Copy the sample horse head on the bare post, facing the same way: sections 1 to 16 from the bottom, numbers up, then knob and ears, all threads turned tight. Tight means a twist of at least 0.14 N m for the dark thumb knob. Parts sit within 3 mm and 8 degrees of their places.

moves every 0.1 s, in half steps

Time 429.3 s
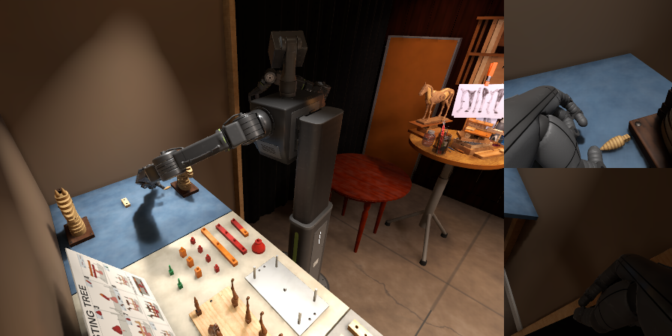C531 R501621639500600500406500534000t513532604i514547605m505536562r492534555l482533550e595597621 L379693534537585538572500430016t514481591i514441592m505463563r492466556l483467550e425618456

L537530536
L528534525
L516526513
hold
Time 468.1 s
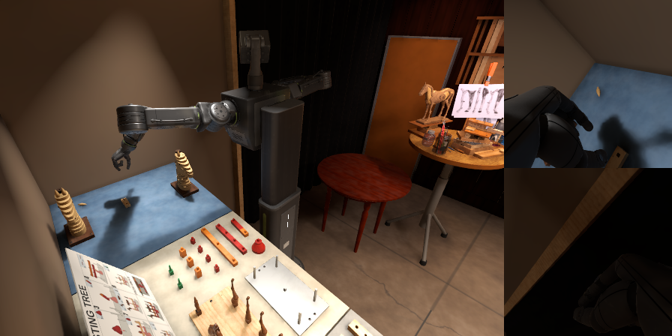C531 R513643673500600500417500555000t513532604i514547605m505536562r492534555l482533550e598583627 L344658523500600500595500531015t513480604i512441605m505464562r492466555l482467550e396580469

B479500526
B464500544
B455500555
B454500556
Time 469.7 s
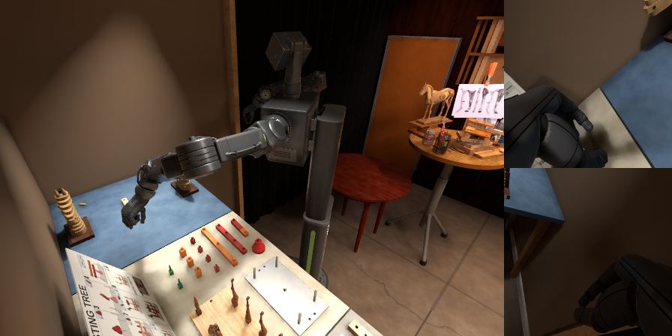C531 R492644630500600499402500519000t513532604i514547605m505536562r492534555l482533550e588583622 L396658426500600500575500566015t513480604i512441605m505464562r492466555l482467550e464579397

hold
hold
hold
hold
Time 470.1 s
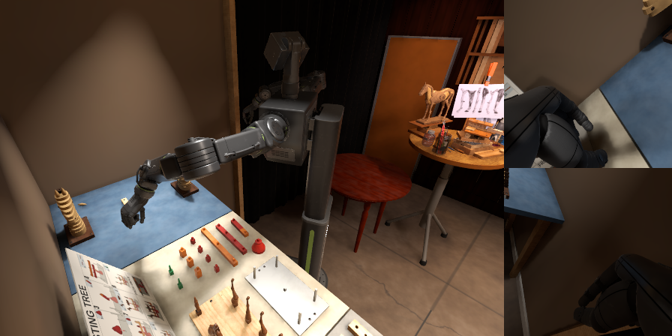C531 R493643630499600500402499519000t513532604i514547605m505536562r492534555l482533550e588583621 L396658426500600500575500566015t513480604i512441605m505464562r492466555l482467550e465580397

hold
hold
hold
hold
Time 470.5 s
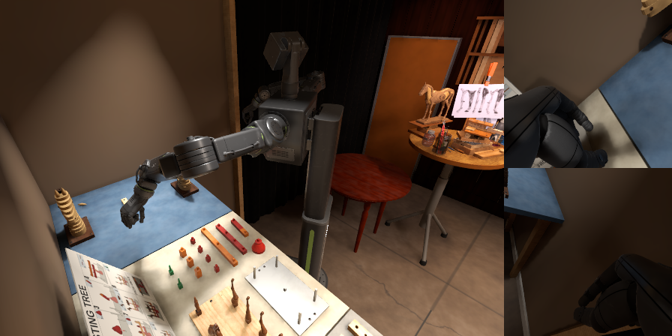C531 R492644630500600499402500519000t513532604i514547605m505536562r492534555l482533550e588583622 L395658426500600500575500566015t513480604i512441605m505464562r492466555l482467550e464580397

hold
hold
hold
R494500496500498500500
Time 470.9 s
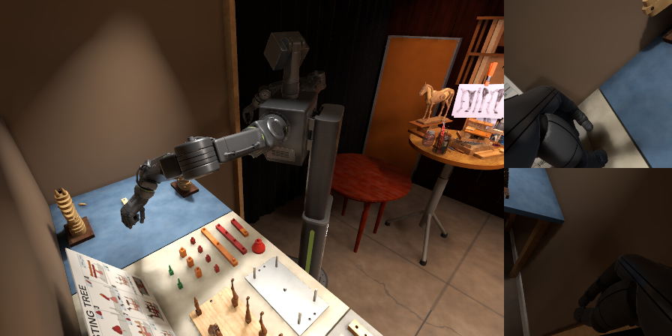C531 R492643630500600500402500519000t513532604i514547605m505536562r492534555l482533550e588583621 L395658426500600500575500566015t513480604i512441605m505464562r492466555l482467550e464580397

R475502482501492497500
R448504461502484495500
R418506437506478493500
R396504416506474493500
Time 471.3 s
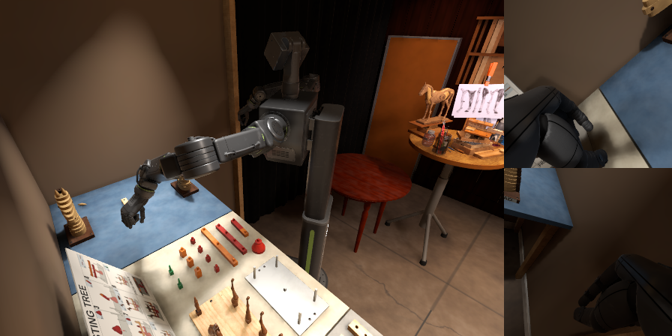C531 R484644624503600501401503510000t513532604i514547605m505536562r492534555l482533550e582587625 L395658426500600500575500566015t513480604i512441605m505464562r492466555l482467550e464580397

R383500400505476496500e372594538
R383492391503480501500e365606526
R395486393498486505500e371614508
R414482406497494508500e388606494
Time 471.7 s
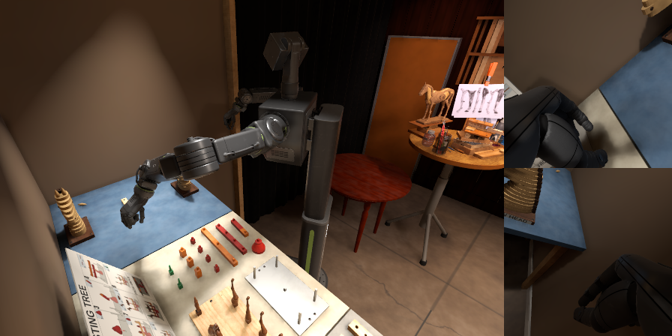C531 R465643607503600503400503499000t513532604i514547605m505536562r492534555l482533550e561603630 L395658426500600500575500566015t513480604i512441605m505464562r492466555l482467550e465580397

R435482426494498507500e409588485
R459488450e436564484
R479492472497502503500
hold
